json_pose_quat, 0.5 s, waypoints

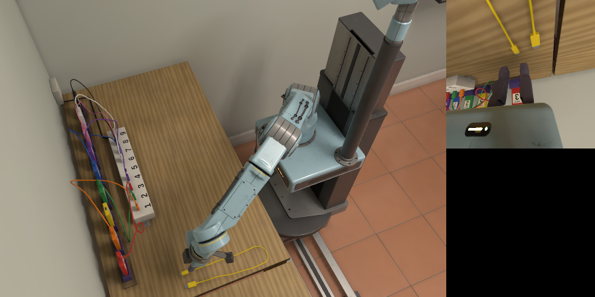R 631 399 70, 33 -4 -94, 14 99 1, 20. Base. Camera 727 872 1303, -23 -55 -80, -93 38 0
{"arm": {"position": [0.631, 0.399, 0.070], "rotation": [0.171, 0.072, 0.983, -0.009], "gripper": 0.020}, "base": [0.000, 0.000, 0.000]}

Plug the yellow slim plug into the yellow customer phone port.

{"arm": {"position": [0.647, 0.394, 0.015], "rotation": [0.173, 0.018, 0.985, 0.000]}}
